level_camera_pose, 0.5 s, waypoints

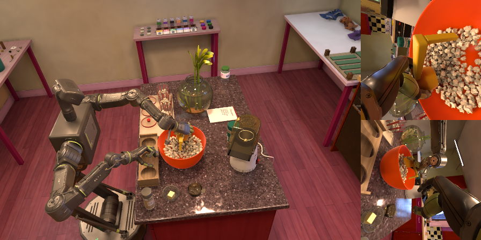R -216 1098 937, 71 70 -6, 32 -25 91, 42, tips 15 19 124, 24 75 125, 6 76 125, -10 40 66, -21 39 59. L -70 1198 1220, -10 82 56, -99 -13 2, 67, tips 17 -6 125, 21 -88 126, 4 -89 125, -13 -90 121, -28 -85 109. Base. Camera 2267, -5 66 75, 100 7 0
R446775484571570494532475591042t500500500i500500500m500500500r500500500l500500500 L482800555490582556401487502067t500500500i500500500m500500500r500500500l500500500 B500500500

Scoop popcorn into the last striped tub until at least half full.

Rt500499500 L483794555496576565400493503053t500469496i500517500m500509499r501503500
